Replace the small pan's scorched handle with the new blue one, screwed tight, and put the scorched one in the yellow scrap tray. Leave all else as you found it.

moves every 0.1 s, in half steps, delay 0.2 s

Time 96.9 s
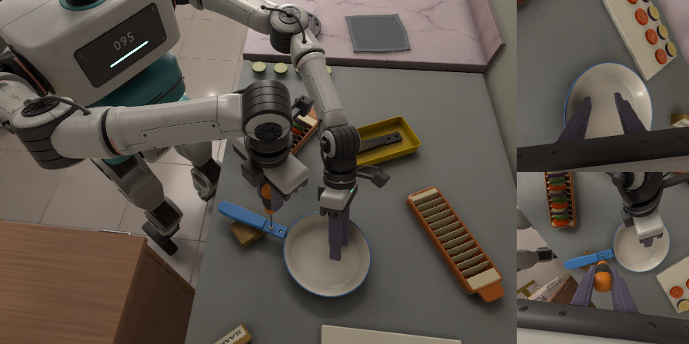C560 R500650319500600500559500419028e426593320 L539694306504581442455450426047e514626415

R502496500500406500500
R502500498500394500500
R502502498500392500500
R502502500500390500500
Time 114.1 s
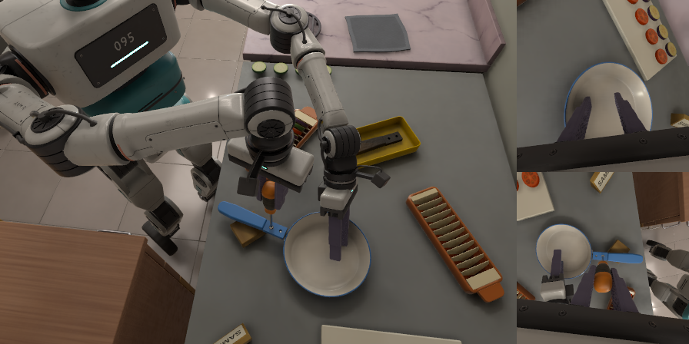C560 R500650319500600499408500540028e427598320 L539694306504581442455450426047e514626415

R502502500500392500500
R502502498500390500500
R502502498500390500500
R502502498500390500500
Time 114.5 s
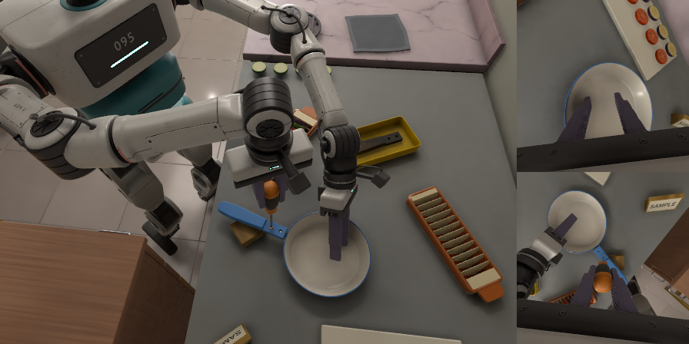C560 R500650319500600499409500459028e427598319 L539694306504581442455450426047e514626415

R500504498500396500500
R500510498500422500500
R502514498500454500500
R502512498500480500500
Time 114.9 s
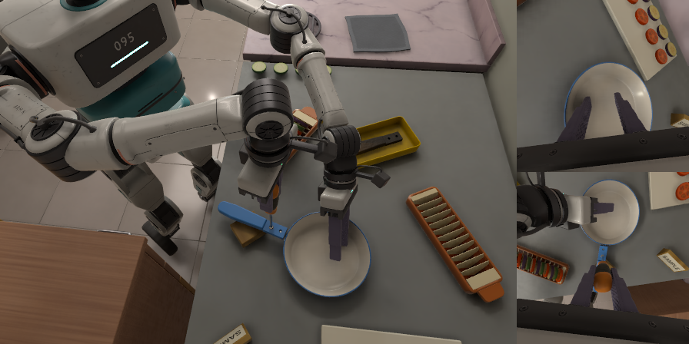C560 R500650319501600499465500406028e427599319 L539694306504581442455450426047e514626415

R502510498
hold
R504510498500500502500
hold
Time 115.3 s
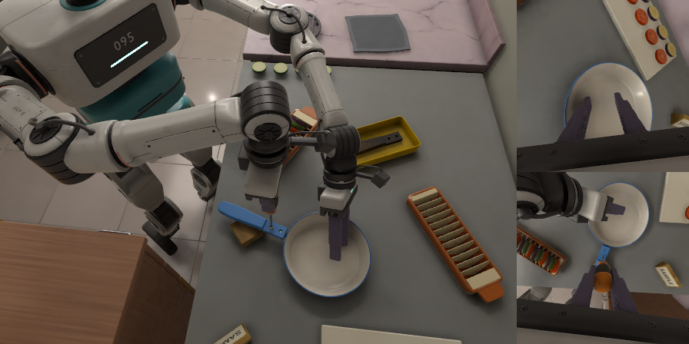C560 R500651319501600500479500402028e427600318 L539694306504581442455450426047e514626415

hold
R502512496500540500500
R502512496500580500500
R502512496500596502500e498496500
